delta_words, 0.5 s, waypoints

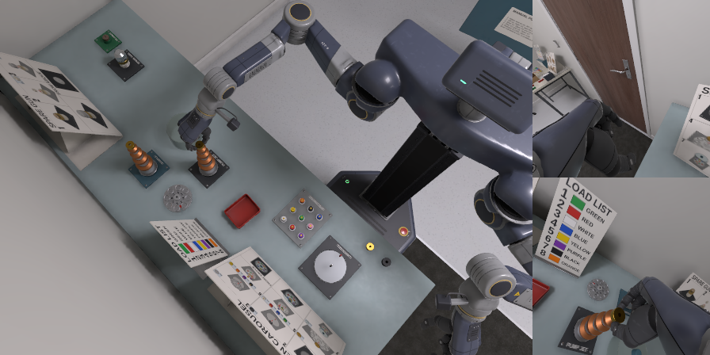R -204 1087 489, 0 100 0, -81 0 -58, 9, tips 14 29 124, 15 63 125, 6 44 64, -10 41 57, -21 40 52. L 379 975 -56, -34 94 -8, -21 0 98, 32, tips 16 -14 124, 15 -79 125, 6 -43 74, -10 -40 66, -21 -39 59. Base. Camera 1300, 0 94 33, 100 0 0

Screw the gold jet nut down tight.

R down 1 cw 53 close 9t504515495i502485495m500501499r499501499l500501499 L right 0 tipaway 0 close 1t500500500i500500500m500500499r500500500l501500500 B500500500
